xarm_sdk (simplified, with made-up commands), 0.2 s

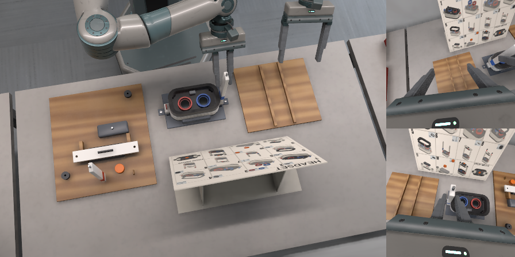R 634 26 154, 54 -9 -84, -17 -99 0, 28. L 667 257 222, 55 -18 -82, -30 -95 0, 105. Camera 1052 -258 1218, -27 12 -95, 35 94 2
right.set_servo_cartesian([633.9, 26.3, 154.3, -179.9, -33.1, -9.8])
right.set_gripper_position(185)
left.set_servo_cartesian([666.7, 257.1, 221.9, 179.7, -35.1, -17.4])
left.set_gripper_position(698)

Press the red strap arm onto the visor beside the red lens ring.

right.set_servo_cartesian([573.7, 23.7, 177.3, -180.0, -33.1, -9.7])
left.set_servo_cartesian([666.3, 257.3, 221.8, 179.7, -35.2, -17.5])
